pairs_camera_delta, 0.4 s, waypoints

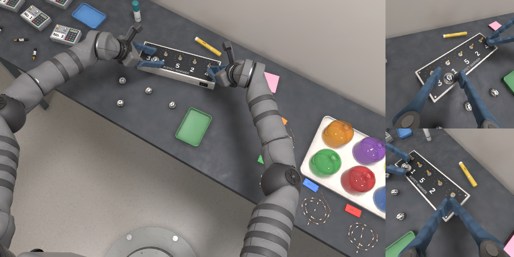R 70 -207 1181, -41 -20 89, 81 -54 24, 0. L -136 -256 1181, 57 -3 82, 48 83 -30, 45. Camera 1091, 4 -36 -93

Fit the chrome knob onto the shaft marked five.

R: position x=+0 y=+3 z=+8 rotation rx=-0.2 ry=+0.2 rz=+0.1 | L: position x=-2 y=+2 z=+6 rotation rx=+0.0 ry=+0.0 rz=+0.1
